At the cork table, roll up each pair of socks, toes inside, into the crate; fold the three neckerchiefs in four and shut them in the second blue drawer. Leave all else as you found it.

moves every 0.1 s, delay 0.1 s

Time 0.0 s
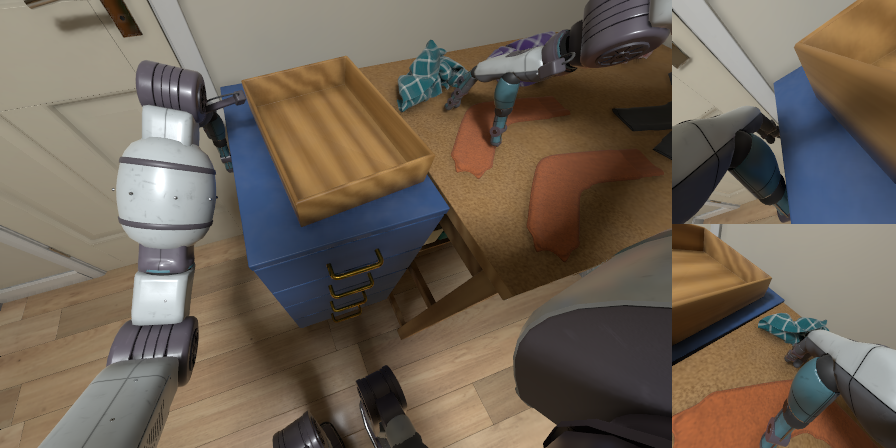C560 R576596377500600500455500589119t521486652i530630654m506630655e634459290 L423618381501600500545500411119t521513652i530370654m506370654e419624261 E473560

hold
E490496
E466485
E432470
E399456
E377446
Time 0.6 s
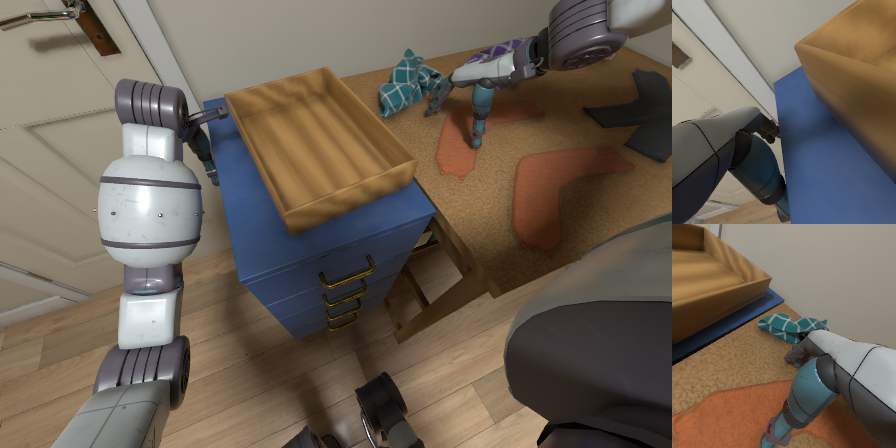C557 R561596384500600500446500584119t521486652i530630654m506630655e628459303 L408619372501600500554500416119t521513652i530370654m506370654e417625252 E467557

E372444
E385450
E415463
hold
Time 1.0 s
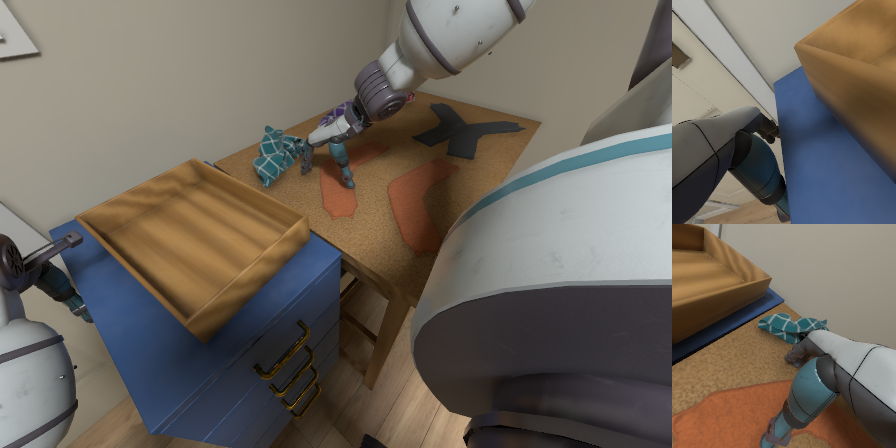C544 R482600394500600499412500548119t521486652i530630654m506630655e579463355 L353622310501600501588500452119t521513652i530370654m506370654e419629209 E438544

hold
hold
hold
hold
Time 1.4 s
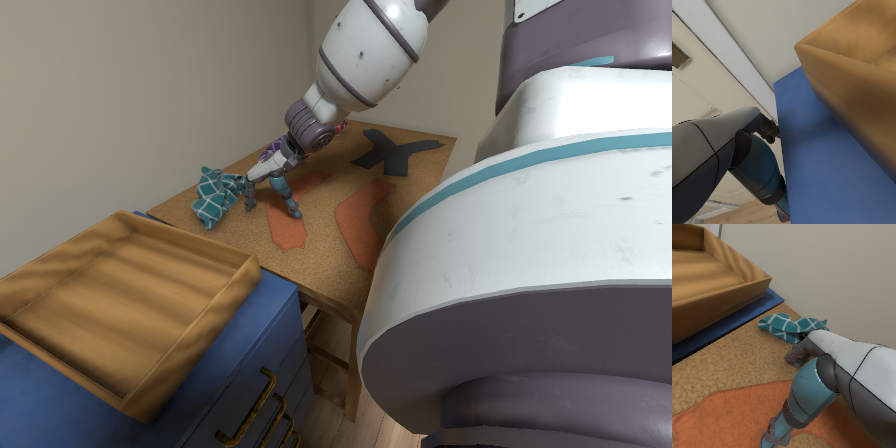C540 R455601388500600499405500533119t521486652i530630654m506630655e557464367 L342624284500600501595500468119t521513652i530370654m506370654e424630195 E429540

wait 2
R500499500 L500499500
R500496500e502497500 L500495500e502497503
R500490500e503493500 L500490500e505492506
R500485500e504488501 L500484500e506486506
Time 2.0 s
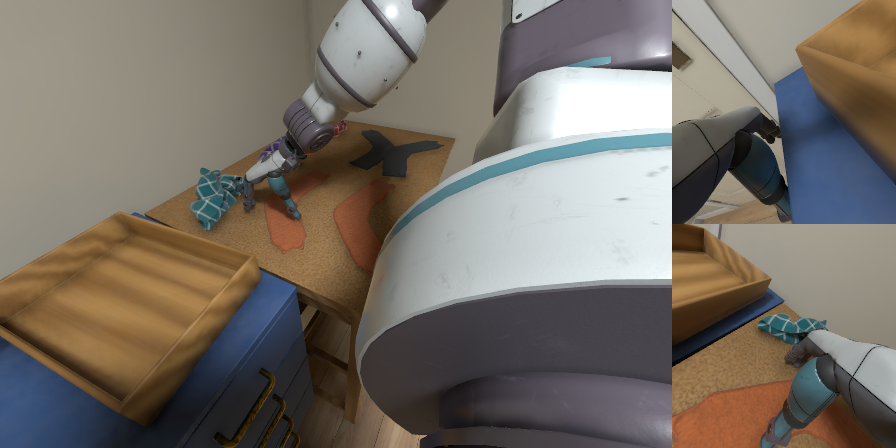C540 R455601388500600499405500532119t521486652i530630654m506630655e557464367 L342623284500600501595500468119t521513652i530370654m506370654e424630196 E428540

R500481500e503483500 L500480500e506482506
R500477500e501478498 L499476500e505479506
R500473500e498472494 L500472500500500501500e504477506
R500473500e498472495 L500473500e503477505
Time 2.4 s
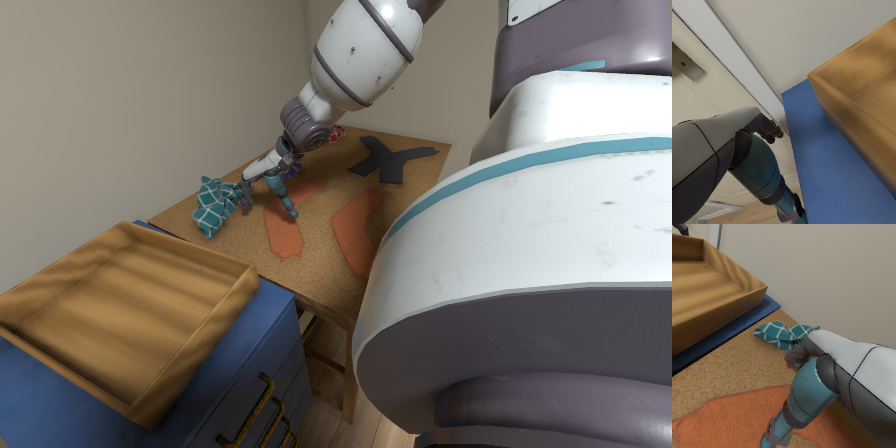C540 R453600389500600499405500532119t521486652i530630654m506630655e556466367 L339622284500600501595500468119t521513652i530370654m506370654e424631199 E428540

R500475499500500501500e499475496 L500475500e503477504
R500478500e500477498 L500478500e503478504
R500478501e499478498 L500477501e502478504
R499479501e500479499 L500479500e502478503
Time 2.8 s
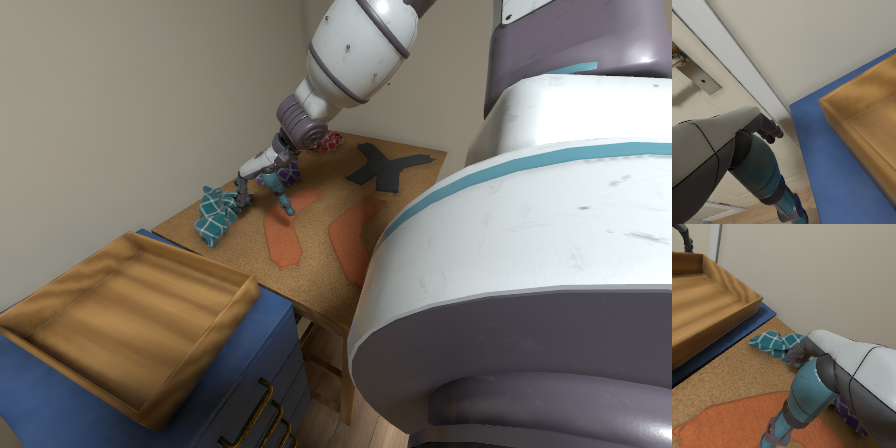C540 R451599390499600500405499532119t521486652i530630654m506630655e553464366 L338621285500600501595501468119t521513652i530370654m506370654e423631202 E428540

R499479500e501480500 L499479500e502478502
R500478500e500479499 L499478500e503478502
R500478500e501479499 L500478500e503478502
R500477500e500477498 L500477500e503478502
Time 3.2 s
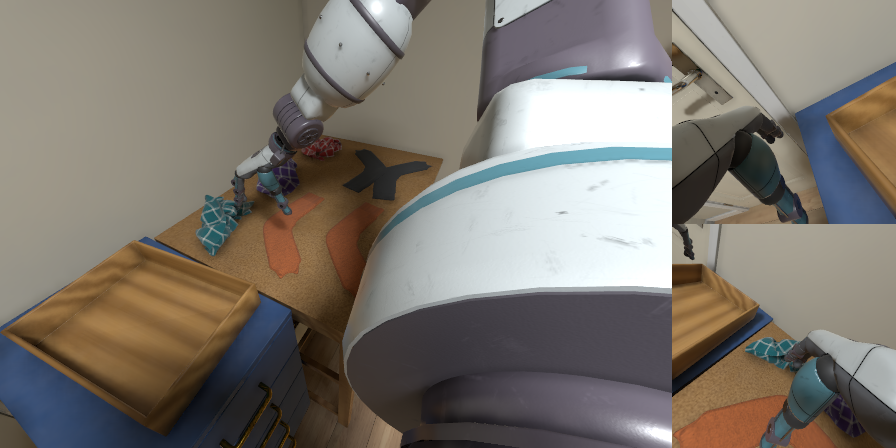C540 R449599390499600500405499532119t521486652i530630654m506630655e551464366 L335621286499600501595501468119t521513652i530370654m506370654e422631203 E428540

R500478500e500478499 L500478500e503477502
R500477500e500477499 L500475501e502476502
R500478500e502480501 L500478500e503477501
R500477500e502479500 L500477500e503476502
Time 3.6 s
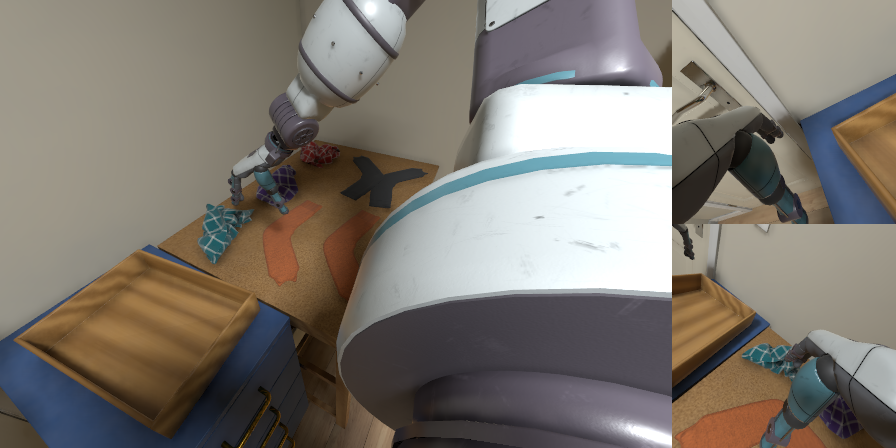C540 R446599391499600500405499532119t521486652i530630654m506630655e549464366 L333620287499600501595501468119t521513652i530370654m506370654e421631205 E428540

R500477500e501478500 L500477500e504476502
R500476500e501478500 L500475500e503475501
R500478500e502479501 L500477500e504475500
R500479500e504482503 L500479500e505475500
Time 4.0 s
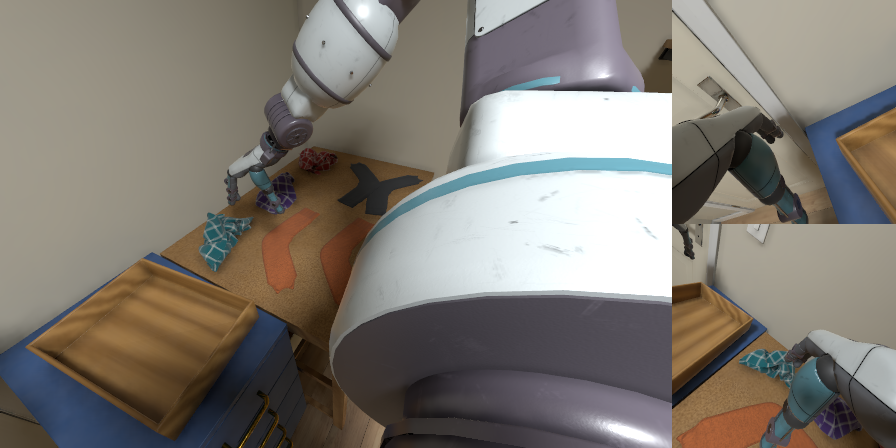C540 R443599392499600499405499532119t521486652i530630654m506630655e547466367 L330621288499600501595501468119t521513652i530370654m506370654e419631207 E428540

R500479500e505482503 L499478500e506474501
R500478500e505481503 L500479500e506474500
R500478500e505482503 L500479500e507474500
R500480499e506484504 L500480500e508474500
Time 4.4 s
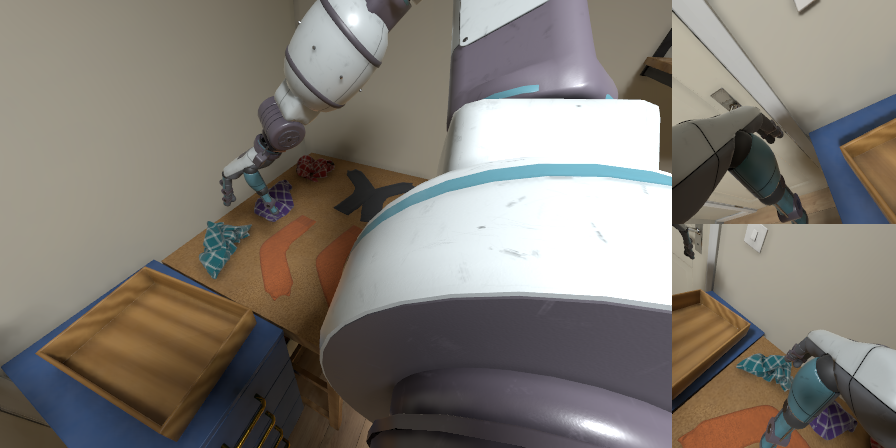C540 R439601394499600499405499532119t521486652i530630654m506630655e544469370 L326623289499600501595501468119t521513652i530370654m506370654e416631209 E428540

R501484500e507488507 L501484499e510475500
R500488500e510495511 L501489500e512475499
R500494500e509501511 L501497500e511483499
R501500500500500499500e506505508 L501503500500500499500e507493501
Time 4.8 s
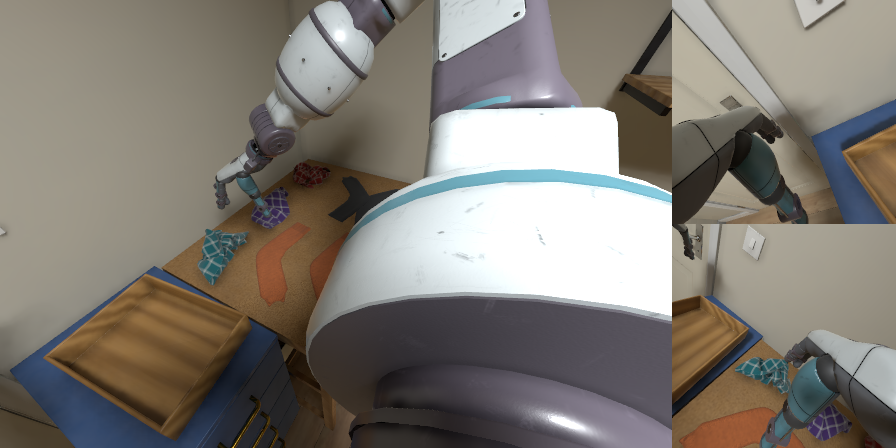C540 R432606396499600499405499532119t521486652i530630654m506630655e540475375 L319628292500600501595501468119t521513652i530370654m506370654e414632211 E428540

R501503500e502504503
Re501501499 L499500500
hold
hold
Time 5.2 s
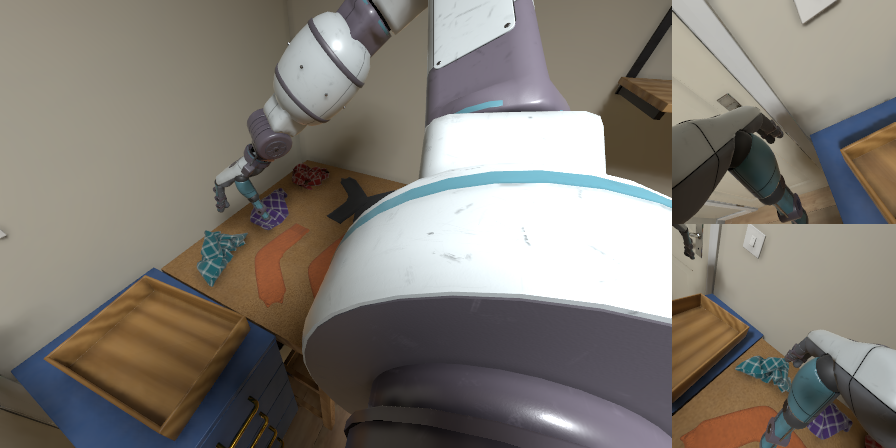C540 R432608396500600499405500532119t521486652i530630654m506630655e541477377 L319631292501600501595500468119t521513652i530370654m506370654e415631211 E428540

hold
hold
R499500500
R499502499
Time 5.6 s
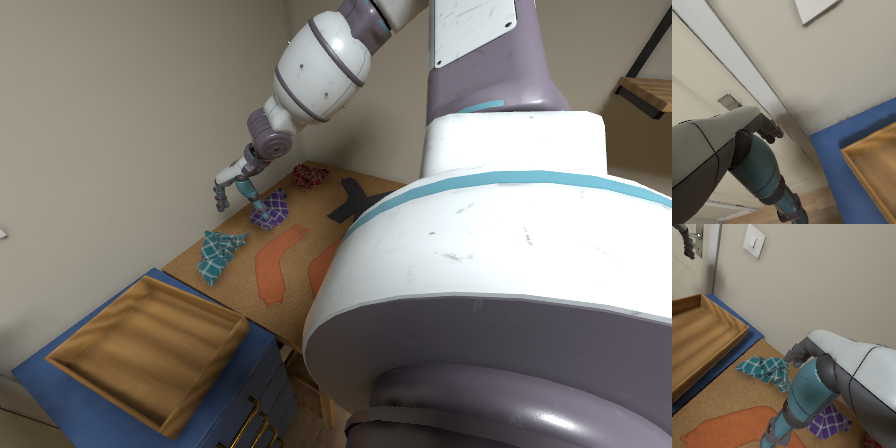C540 R432608396500600499405500532119t521486652i530630654m506630655e541477377 L319630292501600501595500468119t521513652i530370654m506370654e415631211 E428540

R499503497e504507504
R499504496e506510506
R499505496500499499500e507513507
R498506495e508517509
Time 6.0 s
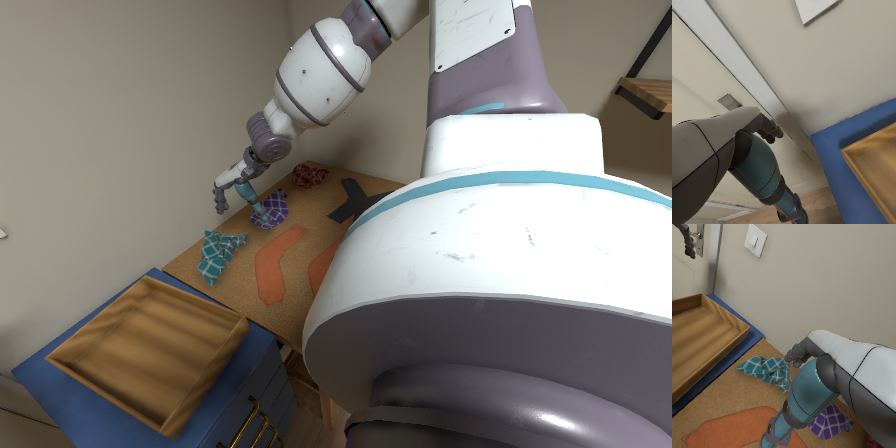C540 R431610395500600500405500532119t521486652i530630654m506630655e542480378 L319631292500600501595500468119t521513652i530370654m506370654e415631211 E428540

R497508493e509520510
R496507493500499500500e510522510
R497509491e510526511
R496509490e511529512
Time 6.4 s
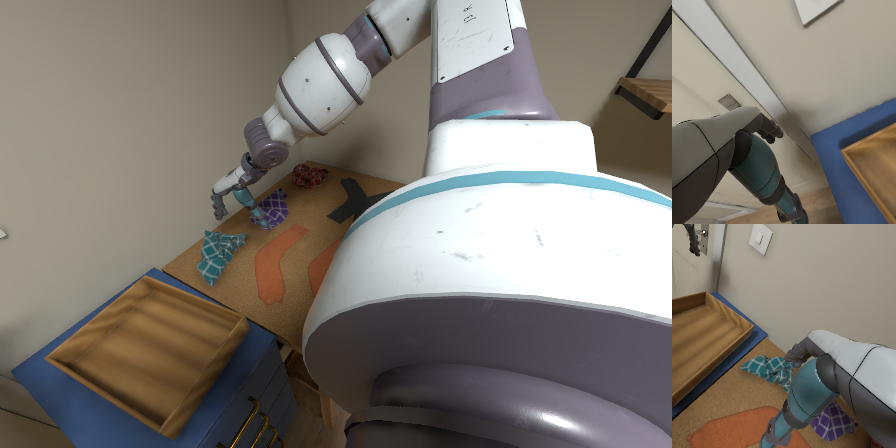C540 R431613392501600499405502531119t521486652i530630654m506630655e546488382 L319631292501600501595500468119t521513652i530370654m506370654e415631211 E428540

R494508490500499500500e512531512
R494509490e511534512
R494511488500499499500e509537512
R492507488e511541512
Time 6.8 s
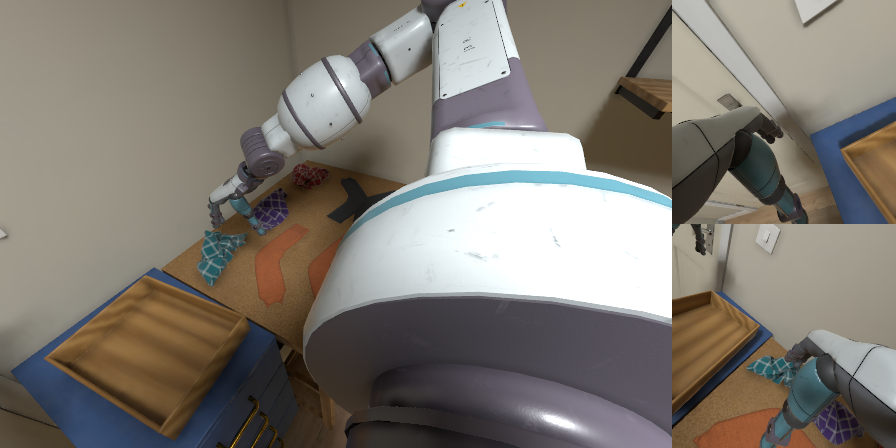C540 R429617388502600499405502530119t521486652i530630654m506630655e550500387 L319631291501600501595500468119t521513652i530370654m506370654e415631211 E428540

R491507487501499500500e508542511
R491507486e507545510
R490506486500499500500e507547509
R489503486500499501500e506548507
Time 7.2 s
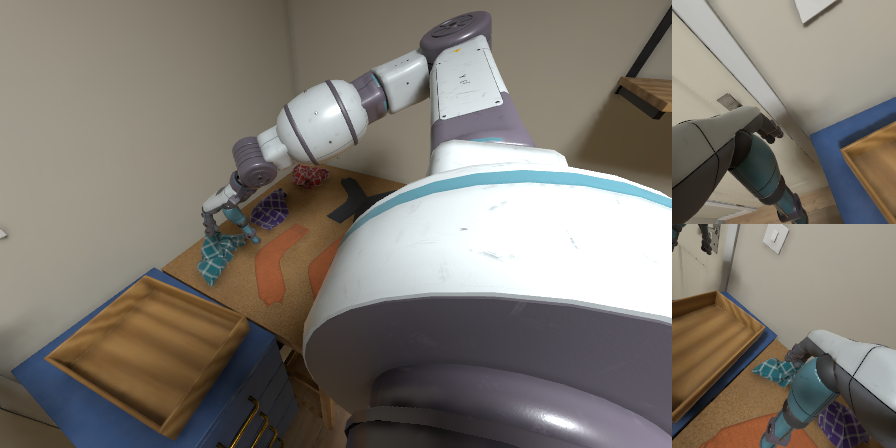C540 R425620382502600500404502529119t521486652i530630654m506630655e553517392 L319631292501600501595500468119t521513652i530370654m506370654e415631211 E428540

R489504486501499500500e503549507 L500499500
R490504485501499500500e499550505
R489500486e499549502
R489500485501500501500e496551500
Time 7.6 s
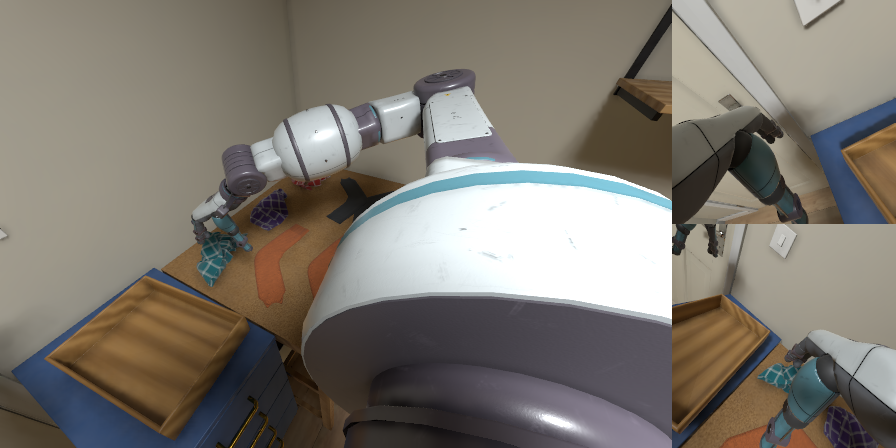C540 R420621377502600501404502528119t521486652i530630654m506630655e554538394 L318631292500600501595500468119t521513652i530370654m506370654e415631211 E428540

R489499485e494550499
R488495486e493547498
R491499486e491550496
R490497487501500501500e490547494
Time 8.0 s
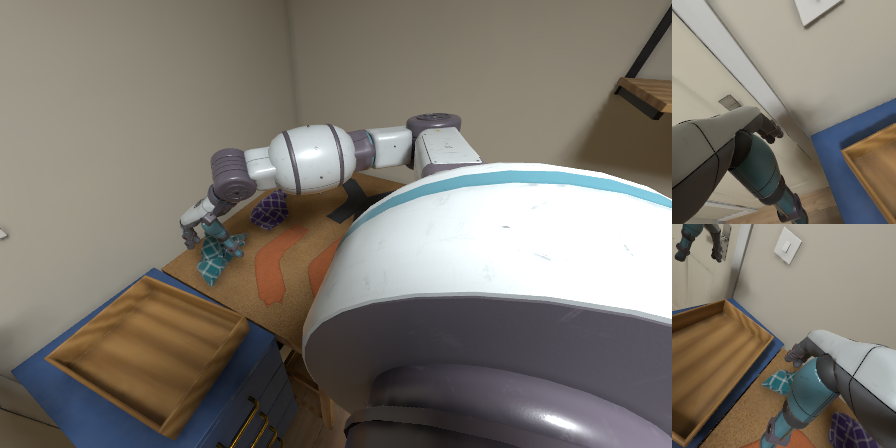C540 R416620371501600501404501528119t521486652i530630654m506630655e552558394 L319630292501600501595500468119t521513652i530370654m506370654e415631211 E428540

R491495487501501501500e489545493
R492495488e486544491
R493496488500501500500e486542491
R493493489e486538490
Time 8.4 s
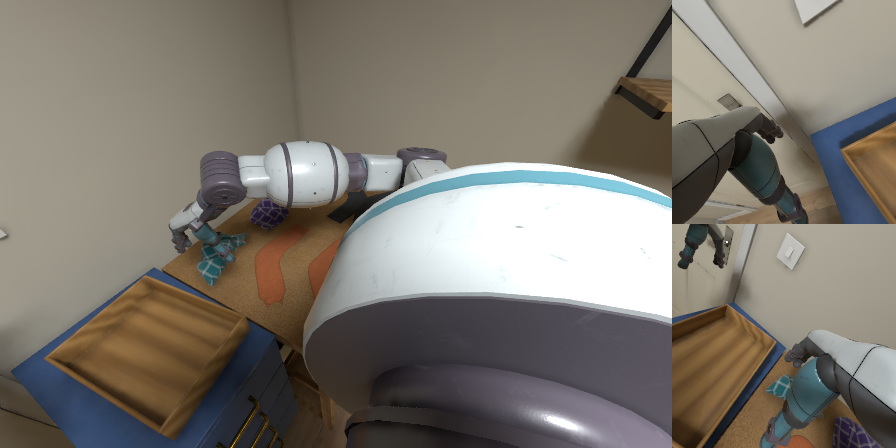C540 R412619366500600502404500529119t521486652i530630654m506630655e548576391 L319631292501600501595500468119t521513652i530370654m506370654e415631211 E428540

R494495489500501500500e485536489
R495495490e485533489
R495495491499501500500e485529489
R496496492499501500500e486527490
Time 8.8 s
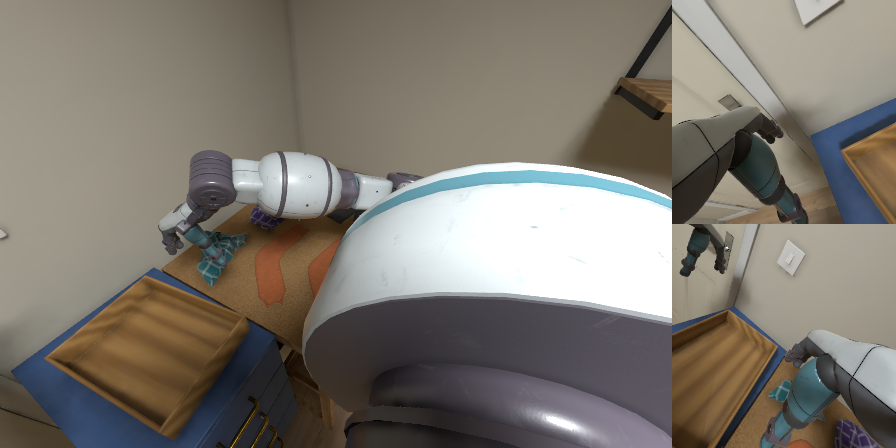C540 R410616362500600502405499530119t521486652i530630654m506630655e542591387 L319630292500600501595500468119t521513652i530370654m506370654e415631211 E428540

R497496493e486524490
R498496493500501500500e487521490
R498495494500501500500e488517491
R498497495e490514493
